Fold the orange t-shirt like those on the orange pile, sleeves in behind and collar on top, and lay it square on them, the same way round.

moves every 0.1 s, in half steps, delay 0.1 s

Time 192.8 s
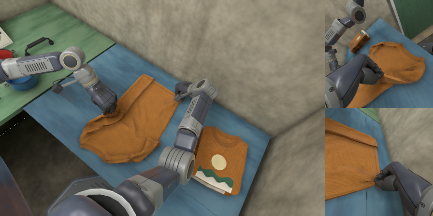C557 R541684382500600501458499591000t515546624i522551626m503553626r487547621l472549610e526636288 L461666346500600500419500559000t512455623i521455624m501450626r487453621l472451609e366630357

L510498480
hold
L499502498500500500500
hold
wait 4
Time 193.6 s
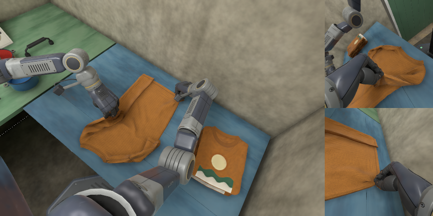C557 R541684382500600501458499591000t515546624i522551626m503553626r487547621l472549610e526636288 L462665343500600500423500563000t512455623i521455624m501450626r487453621l472451609e369629359

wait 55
L492486493500504500500
L487472487500506500500e495482509
L485468484502506499500
L486472483500506500500
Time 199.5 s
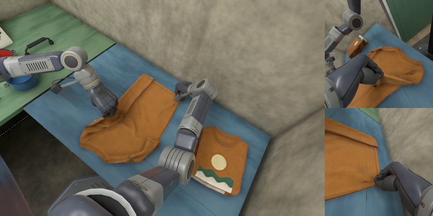C557 R541684382500600501458499591000t515546624i522551626m503553626r487547621l472549610e525636288 L461662342500600500424500565000t512455623i521455624m501450626r487453621l472451609e369628360

L488476484500506500500
L491480485500506500500
L496484482500508500500
L503486478500512500500
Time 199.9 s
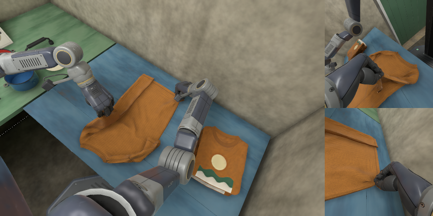C557 R541684382500600501458499591000t515546624i522551626m503553626r487547621l472549610e525636288 L459657339500600500427500568000t512455623i521455624m501450627r487453621l472451609e368626361

L512488470500512500500
L518492468500510500500
L512496480500506500500
L504500492
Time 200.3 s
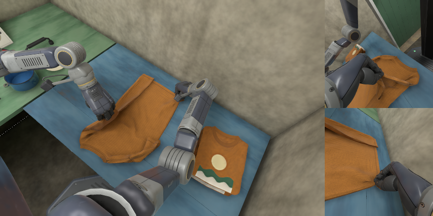C557 R541684382500600501458499591000t515546624i522551626m503553626r487547621l472549610e525636288 L461653333500600500433500574000t512455623i521455624m501450627r487453621l472451609e373624364

hold
hold
hold
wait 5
L507506492500504500500
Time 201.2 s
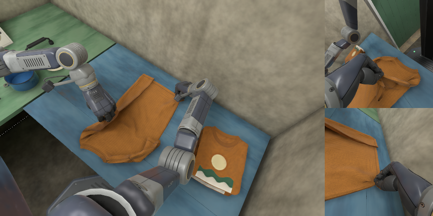C557 R541684382500600501458499591000t515546624i522551626m503553626r487547621l472549610e525636288 L462653332500600500433500575000t512455623i521455624m501450627r487453621l472451609e374624364

L513512485501506502500
L517516479501506502500
L520518477501508502500
L520522477500508500500e529500508
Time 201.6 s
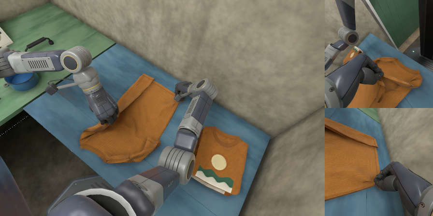C557 R541684382500600501458499591000t515546624i522551626m503553626r487547621l472549610e525636288 L464655330499600501436499577000t512455623i521455624m501450627r487453621l472451609e378625365

L521526478502508499500
L521530481503510500500
L521534481503508500500
L519538482502506499500
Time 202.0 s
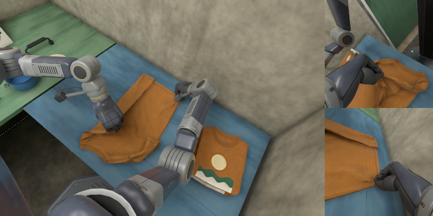C557 R541684382500600501458499591000t515546624i522551626m503553626r487547621l472549610e526636288 L469661326499600502442498581000t512455623i521455624m501450627r487453621l472451609e384625367

L519540485500506500500
L519542488501508502500
L514542489501506502500
L511540491502506499500
